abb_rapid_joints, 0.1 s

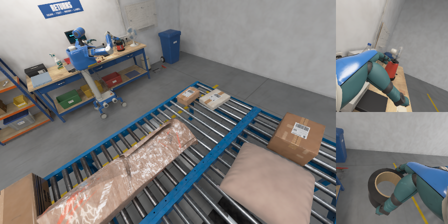R joints 67 71 -30 117 64 -101 99, 577 -229 1272, 27 32 -91, 76 -65 0, 96, tips 15 -14 121, 21 111 120, 4 108 125. L joints -41 52 58 114 -55 47 -161, 379 508 1214, 57 -75 -35, -82 -52 -23, 96, tips 15 20 119, 21 -113 120, 4 -114 121. Torso joints 674. Base. Camera -466 -2773 2012, 43 58 -69, 74 -67 -10
T_ROB_R: MoveAbsJ [67.1,70.6,-29.6,116.9,63.6,-100.8,98.6], vmax, fine, tool0;
T_ROB_R: g_MoveTo 96.0;
T_ROB_R: Set_thumb [15.3,-14.3,121.3];
T_ROB_R: Set_index [21.1,111.3,119.8];
T_ROB_R: Set_middle [3.8,107.7,125.3];
T_ROB_L: MoveAbsJ [-40.7,52.4,58.5,113.6,-55.2,46.7,-161.5], vmax, fine, tool0;
T_ROB_L: g_MoveTo 96.0;
T_ROB_L: Set_thumb [15.2,19.7,118.9];
T_ROB_L: Set_index [21.0,-113.1,120.0];
T_ROB_L: Set_middle [4.4,-113.5,121.0];
Set_torso [674.5];
Set_base [0.0,0.0,0.0];

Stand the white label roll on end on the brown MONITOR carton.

T_ROB_R: MoveAbsJ [66.9,70.8,-29.4,117.2,63.8,-100.8,98.7], vmax, fine, tool0;
T_ROB_R: g_MoveTo 93.8;
T_ROB_R: Set_thumb [15.3,0.3,124.3];
T_ROB_R: Set_index [21.1,98.3,123.8];
T_ROB_R: Set_middle [3.8,95.2,126.4];
T_ROB_L: MoveAbsJ [-38.5,52.2,59.4,109.4,-59.5,50.8,-162.8], vmax, fine, tool0;
T_ROB_L: Set_thumb [15.1,19.1,118.6];
T_ROB_L: Set_index [20.9,-113.2,119.9];
T_ROB_L: Set_middle [4.5,-113.4,120.7];
Set_base [0.1,-0.1,0.0];
